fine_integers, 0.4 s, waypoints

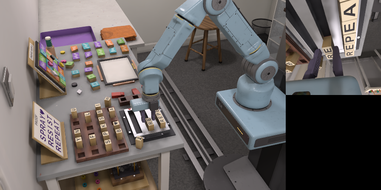R 545 68 43, 0 7 -100, -100 -4 0, 28. Base. Camera 779 939 794, -18 -79 -58, -97 25 -3
54540,6822,4289,-22225,21430,794,2847,0,0,0

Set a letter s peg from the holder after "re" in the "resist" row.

58572,5446,7157,-22320,21508,587,2848,4,-9,0
